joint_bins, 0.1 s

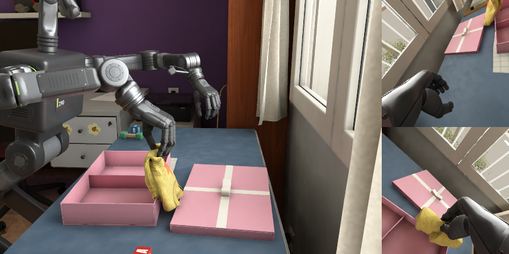R joints 114 72 -98 110 -102 62 -148, 524 -327 170, 0 0 -100, 99 17 0, 0, tips 12 36 124, 21 50 126, 3 51 127, -13 47 121, -27 49 109. L joints 102 50 -89 97 87 -56 8, 573 174 143, 0 0 -100, -76 65 0, 30, tips 15 -24 124, 21 -69 125, 4 -69 125, -13 -70 122, -28 -72 109. Torso joints 182. Base. Camera 735 -1127 469, -16 95 -28, 99 16 -1

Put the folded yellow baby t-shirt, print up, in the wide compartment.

127 130 128 130 127 128 129 0 128 128 128 128 128 128 128 128 128 128 128 128 128 128 128 128 128 128 128 128 128 128 81 128 128 128 128 128 128 128 128 128 128 128 128 128 128 128 128 128 128 128
